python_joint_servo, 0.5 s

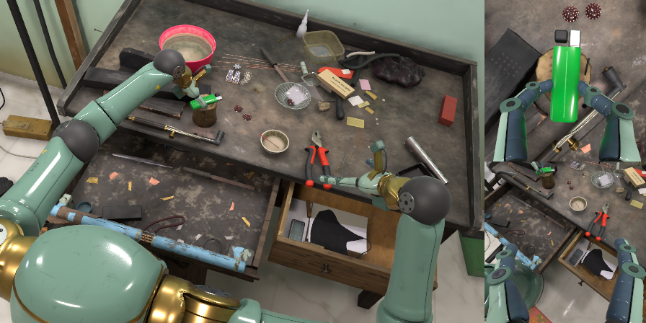R joints 42 81 22 106 113 -93 77, 378 -326 374, 59 49 -64, 64 -77 1, 83, tips 0 -50 96, 0 49 97. L joints 90 6 -52 48 -119 77 -102, 633 1 161, 36 -36 -86, -71 -71 0, 18, tips 0 15 95, 0 -14 95. Torso joints 163. Camera -109 -190 979, 59 5 -81, 25 -96 13
right.servo_j([0.734, 1.419, 0.389, 1.849, 1.965, -1.615, 1.350])
right.gripper.move(0.083)
right.move_thumb(0.000, -0.050, 0.096)
right.move_index(0.000, 0.049, 0.097)
left.servo_j([1.568, 0.108, -0.906, 0.844, -2.077, 1.336, -1.787])
left.gripper.move(0.018)
left.move_thumb(0.000, 0.015, 0.095)
left.move_index(0.000, -0.014, 0.095)
torso.move(0.163)

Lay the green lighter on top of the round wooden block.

right.servo_j([0.734, 1.420, 0.389, 1.849, 1.966, -1.615, 1.350])
left.servo_j([1.577, 0.118, -0.905, 0.864, -2.073, 1.355, -1.775])
left.gripper.move(0.049)
left.move_thumb(0.000, 0.035, 0.096)
left.move_index(0.000, -0.034, 0.097)
